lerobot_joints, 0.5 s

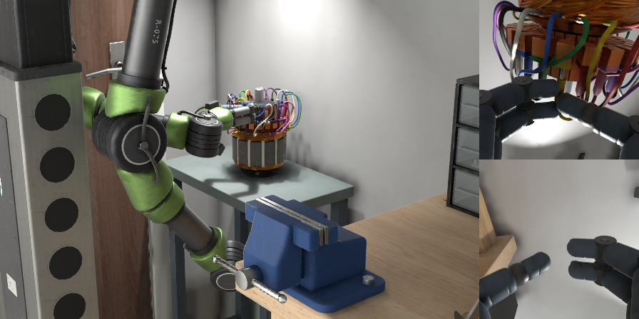R joints 4 -22 62 -141 -57 66, 391 -283 -1, 100 7 0, -7 100 1, 14, tips 0 -16 130, 12 15 131, -12 15 131. L joints -45 -14 93 -89 -99 14, 477 145 182, 97 23 5, -23 97 -4, 0, tips 0 7 127, 12 -9 132, -12 -6 132. Torso joints 665. Base. Camera -619 -1354 672, 55 77 -32, 81 -59 -1
{"right_j1.pos": 4.4, "right_j2.pos": -22.3, "right_j3.pos": 62.1, "right_j4.pos": -141.0, "right_j5.pos": -56.8, "right_j6.pos": 66.4, "right_grip.pos": 11, "right_thumb_x.pos": 0.0, "right_thumb_y.pos": -16.3, "right_thumb_z.pos": 129.9, "right_index_x.pos": 11.5, "right_index_y.pos": 15.4, "right_index_z.pos": 130.7, "right_middle_x.pos": -11.5, "right_middle_y.pos": 15.1, "right_middle_z.pos": 130.6, "left_j1.pos": -45.1, "left_j2.pos": -13.7, "left_j3.pos": 93.2, "left_j4.pos": -89.0, "left_j5.pos": -98.6, "left_j6.pos": 13.9, "left_grip.pos": 0, "left_thumb_x.pos": 0.0, "left_thumb_y.pos": 6.6, "left_thumb_z.pos": 127.4, "left_index_x.pos": 11.5, "left_index_y.pos": -8.5, "left_index_z.pos": 131.7, "left_middle_x.pos": -11.5, "left_middle_y.pos": -6.3, "left_middle_z.pos": 131.9, "t1.pos": 665.4, "forward.pos": 0.0, "left.pos": 0.0, "turn_left.pos": 0.0}

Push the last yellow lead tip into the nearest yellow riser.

{"right_j1.pos": 4.4, "right_j2.pos": -22.3, "right_j3.pos": 62.2, "right_j4.pos": -140.9, "right_j5.pos": -56.8, "right_j6.pos": 66.3, "right_grip.pos": 11, "right_thumb_x.pos": 0.0, "right_thumb_y.pos": -16.2, "right_thumb_z.pos": 130.0, "right_index_x.pos": 11.5, "right_index_y.pos": 15.3, "right_index_z.pos": 130.8, "right_middle_x.pos": -11.5, "right_middle_y.pos": 15.2, "right_middle_z.pos": 130.7, "left_j1.pos": -45.1, "left_j2.pos": -13.4, "left_j3.pos": 91.4, "left_j4.pos": -88.8, "left_j5.pos": -98.6, "left_j6.pos": 15.4, "left_grip.pos": 0, "left_thumb_x.pos": 0.0, "left_thumb_y.pos": -12.4, "left_thumb_z.pos": 112.4, "left_index_x.pos": 11.5, "left_index_y.pos": 10.4, "left_index_z.pos": 118.6, "left_middle_x.pos": -11.5, "left_middle_y.pos": 10.7, "left_middle_z.pos": 118.9, "t1.pos": 665.3, "forward.pos": -0.1, "left.pos": 0.0, "turn_left.pos": 0.0}
